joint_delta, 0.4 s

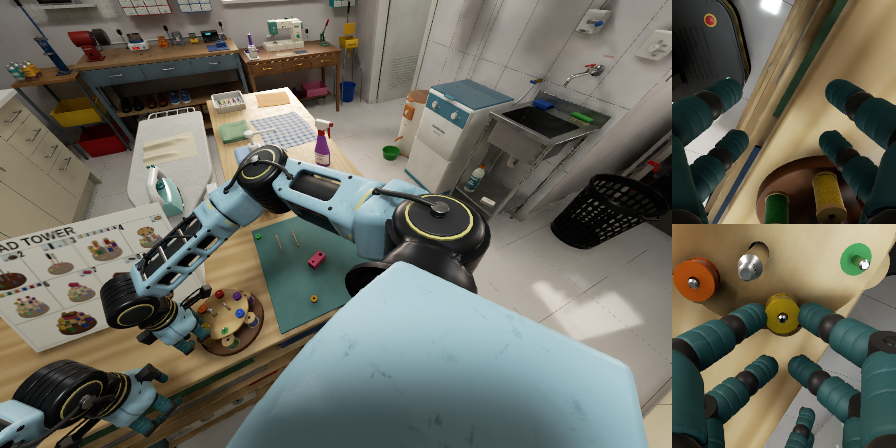R joints 82 14 -108 84 84 -69 -96, 455 -16 97, 0 0 -100, -98 19 0, 16, tips 19 -17 131, 19 15 131, -19 10 129, -19 -12 129. L joints 94 26 -128 100 -93 54 66, 424 108 77, -1 0 -100, 99 -14 0, 48, tips 19 32 131, 19 -32 131, -19 -32 131, -19 32 131. Torso joints 889. Base. Head -60 50. Camera 94 -65 684, 32 -55 -77, -86 -51 0

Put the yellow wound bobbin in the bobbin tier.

R501501501501501499500515t500494500i500508500m500511501r500491501 L500500500500500500500499t500500500i500500500m500500500r500501500 E500500
